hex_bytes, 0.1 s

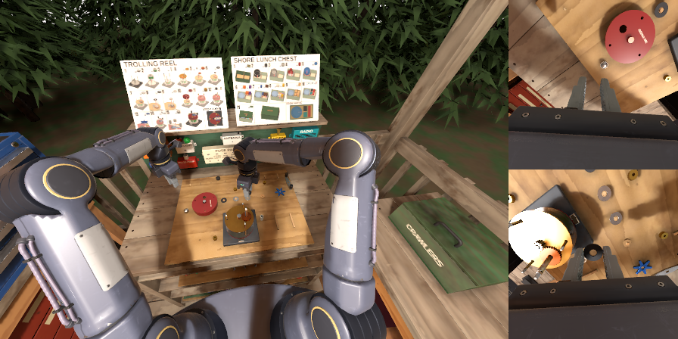R -26 572 449, 0 100 0, 30 0 95, 29. L -340 539 468, 0 100 0, 85 0 -53, 21. Base. Camera 723, 0 70 71, 100 0 0

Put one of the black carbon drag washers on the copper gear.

7D67307468077FD78BFFF800800800800800800CE4800800800
